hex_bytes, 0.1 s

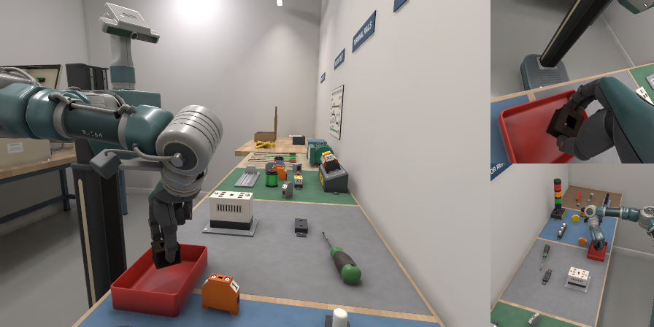R -137 232 441, -1 100 1, -49 -1 87, 37, tips 15 19 124, 24 71 126, 6 72 125, -10 42 56, -22 42 51. Base. Camera 302, 0 19 98, 100 0 0

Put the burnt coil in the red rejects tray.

7F480086280D7F1812C3F8008008008008008008008008008018167F7800800800800800800
